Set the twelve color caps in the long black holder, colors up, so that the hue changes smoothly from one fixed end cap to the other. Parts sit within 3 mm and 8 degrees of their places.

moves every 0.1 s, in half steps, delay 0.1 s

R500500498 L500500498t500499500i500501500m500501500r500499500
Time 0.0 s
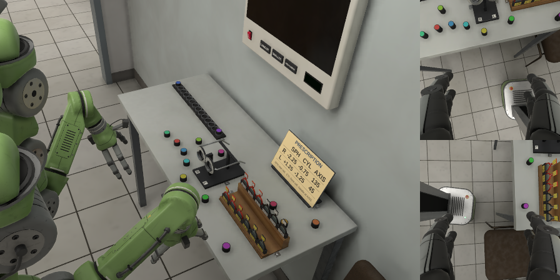C540 R486721409494595531589491544126t518426647i518574647m482574647r482426647e431689349 L435726497535593511523503403126t518574647i518426647m482426647r482574647e390705427

L499500502502504501500t500494500i500506500m500506500r500494500
L498502509509510504500t500488500i500512500m500512500r500488500
R498498500 L500506515515518509500t500488500i500512500m500512500r500488500
L501510520519524512500t500491500i500511500m500511500r500489500
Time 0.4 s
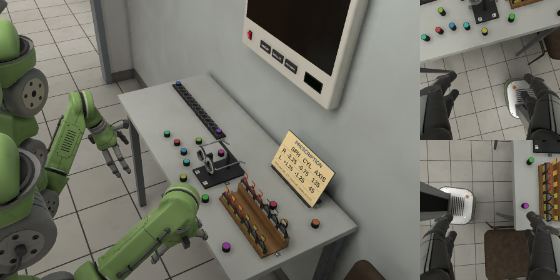C540 R486721409494595531589492544126t518426647i518574647m482574647r482426647e431689349 L435727499533593514515509402111t518563647i518437647m482437647r482563647e390705427

L500510525522528513500t500494500i500511500m500511500r500489500
L500508525522528513500t500495500i500511500m500511500r500489500
L501508527522528515500t500495500i500511500m500511500r500489500
L501508529522528515500t500494500i500511500m500511500r500489500
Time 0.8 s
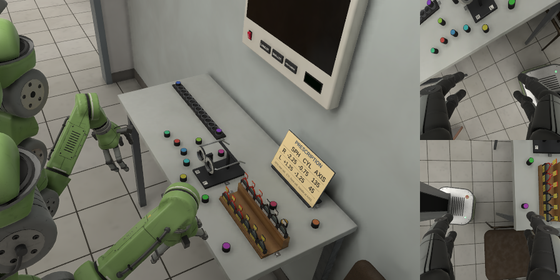C540 R486720409494595531589491544126t518426647i518574647m482574647r482426647e431689349 L435730505527594523493526404091t518556647i518449647m482449647r482551647e390706428

L499506529522528515500t500493500i500511500m500511500r500489500
L499506529522526515500t500492500i500511500m500511500r500489500
L502504531523526517500t500491500i500512500m500512500r500488500
L502502532523526517500t500491500i500512500m500512500r500488500
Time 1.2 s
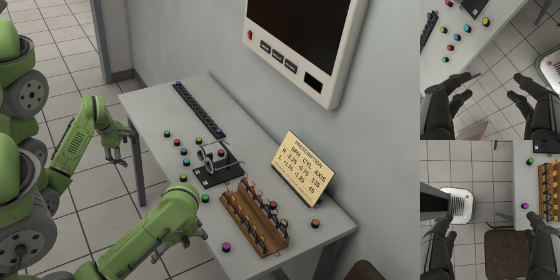C540 R486720409494595531589491544126t518426647i518574647m482574647r482426647e431689349 L435731512521592533469538413069t518547647i518462647m482462647r482538647e389706430

L502502532523524517500t500491500i500512500m500512500r500488500
L500502533523524517500t500490500i500505500m500505500r500495500
L501500535523524519500t500488500i500505500m500505500r500495500
L502498534523524519500t500488500
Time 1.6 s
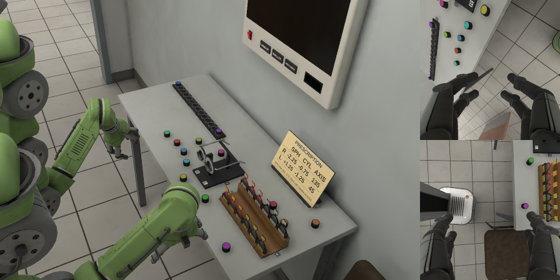C540 R486720409494595531589492544126t518426647i518574647m482574647r482426647e431689349 L435732521516588545448546428047t518535647i518471647m482471647r482529647e390706431

L502496534523524519500t500498499i500507498m500507498r500493498
L503494536524524521500t500495498i500511497m500511497r500489497
L503492536524522521500t500498500i500502500m500502500r500498500
L503490536524520521500t500496500i500497501m500497501r500503501
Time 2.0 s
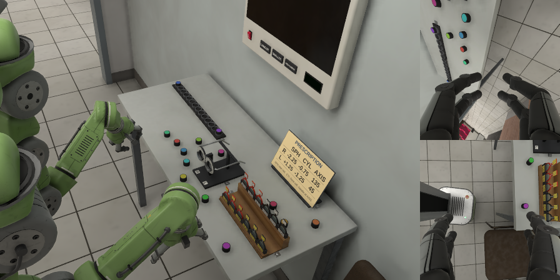C540 R486720409494595531589492544126t518426647i518574647m482574647r482426647e431689349 L436730529512581557429547448032t518527646i518480645m482480645r482520645e390706432

L503490536524520521500
L505488536524522523500
L505486536524520523500
L504484534524518523500i500499500m500499500r500501500
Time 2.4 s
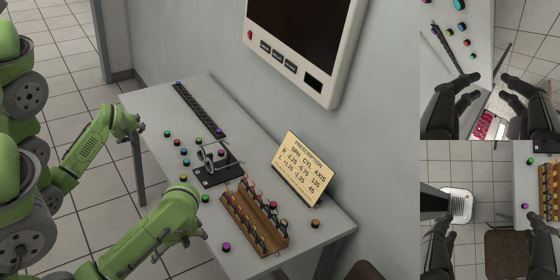C540 R486720409494595531589492544126t518426647i518574647m482574647r482426647e431689349 L437728538509572569415541468035t518526646i518475646m482475646r482525646e391707434

L506482533524518523500
L507482535526518522500
L509478535526518522500
L510478531525518525500
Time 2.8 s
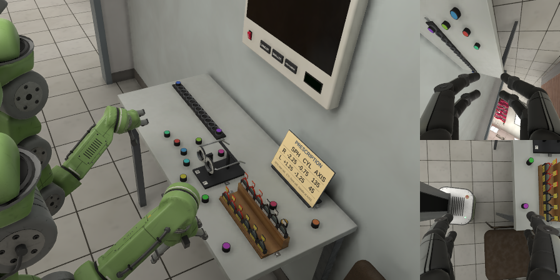C540 R486721409494595531589492544126t518426647i518574647m482574647r482426647e431689349 L439724547507559580405529487036t518526646i518474646m482474646r482526646e392707435

L510476531525516525500
L512474530525516525500
L514472530525516525500
L515472527525516525500
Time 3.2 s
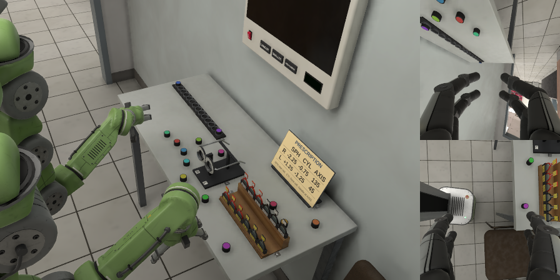C540 R486721409494595531589492544126t518426647i518574647m482574647r482426647e431689349 L442718554508545589401511503036t518526646i518474646m482474646r482526646e393707437

L517470525525516525500
L518470522525514525500
L520468522527514524500
L521468519525514525500
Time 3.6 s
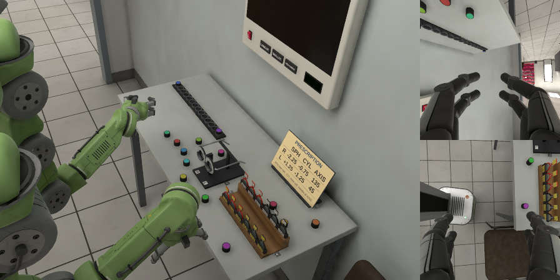C540 R486721409494595531589492544126t518426647i518574647m482574647r482426647e431689349 L447711560511529595402490514036t518526646i518474646m482474646r482526646e394707439

L525468516525514525500
L527468516527514524500
L528468514527514524500
L531468509525514525500
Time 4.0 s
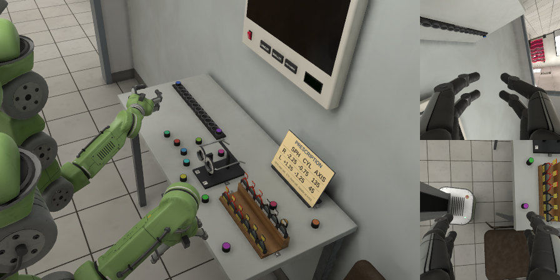C540 R486721409494595531589492544126t518426647i518574647m482574647r482426647e431689349 L453704564517513598408468521036t518526646i518474646m482474646r482526646e396707442

L533468506525514525500
L534470506525514525500
L538470503525516525500
L539470500525516525500
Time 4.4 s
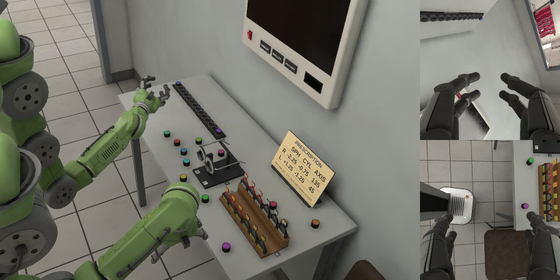C540 R486721409494595531589492544126t518426647i518574647m482574647r482426647e431689349 L462697566526500596418447522036t518526646i518474646m482474646r482526646e398707444

L541472498525514525500
L545474497525514525500
L546476495525516525500
L547480490523516527500
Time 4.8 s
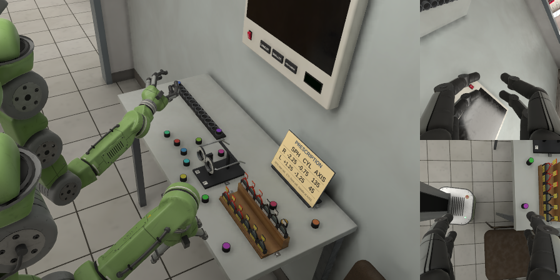C540 R486721409494595531589492544126t518426647i518574647m482574647r482426647e431689349 L472692565538488592433428519036t518526646i518474646m482474646r482526646e401707447

L547480488523516527500
L548482486525518525500
L550486485523518525500
L551490483523516525500
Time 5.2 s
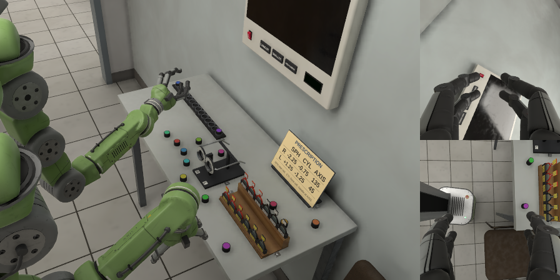C540 R486720409494595531589492544126t518426647i518574647m482574647r482426647e431689349 L484688563552482583451414512036t518526646i518474646m482474646r482526646e403706450

L551494481523516525500
L552496479521518526500
L552500477521518526500
L551502475521518528500
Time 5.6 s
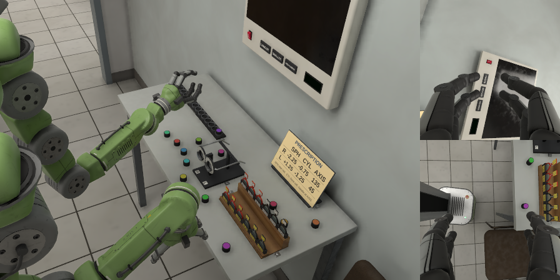C540 R486721409494595531589492544126t518426647i518574647m482574647r482426647e431689349 L496687558566481573470405501036t518526646i518474646m482474646r482526646e406706453

L551506473519520528500
L551510473519520528500
L548514471519518528500
L547516472519518528500
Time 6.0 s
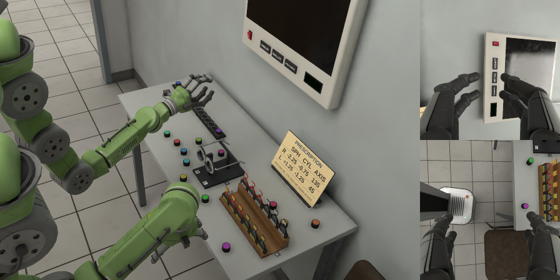C540 R486720409494595531589492544126t518426647i518574647m482574647r482426647e431689349 L508690552579486560491401489036t518526646i518474646m482474646r482526646e408705456

L545520472518518529500
L543522473518518529500
L541524473516518531500
L539524474516516531500
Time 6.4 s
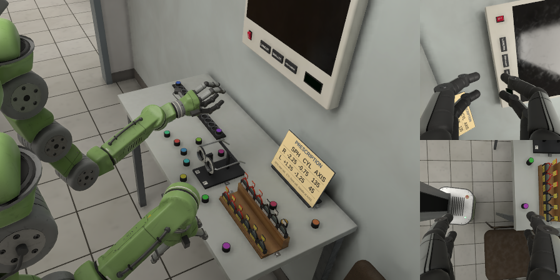C540 R486721409494595531589492544126t518426647i518574647m482574647r482426647e431689349 L518696546588497548510403476036t518526646i518474646m482474646r482526646e412703459

L535530475516516531500
L531530476516516531500
L530532478516514531500
L526532479515514533500
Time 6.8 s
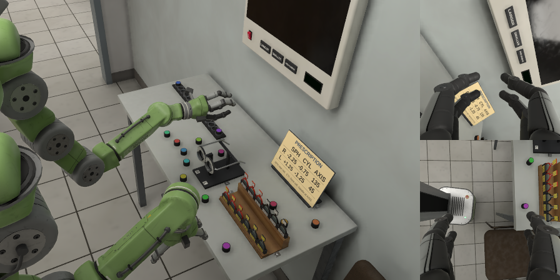C540 R486720409494595531589492544126t518426647i518574647m482574647r482426647e431689349 L526703541591513539529412462036t518526646i518474646m482474646r482526646e415702461

L522532482515514533500
L519532485515512533500
L515534486515510533500
L512532491515510533500
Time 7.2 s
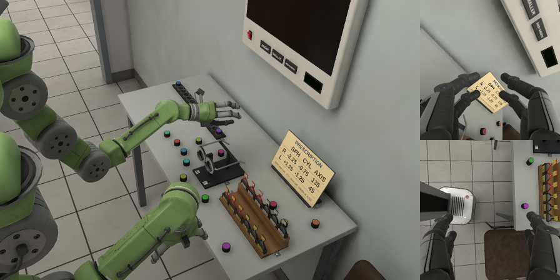C540 R486721409494595531589492544126t518426647i518574647m482574647r482426647e431689349 L531712538589533533546427450036t518526646i518474646m482474646r482526646e420699464

L509528494515508535500
L507526494517508535500
L503522497517506535500
Re502502501 L499522502515504535500e525478508
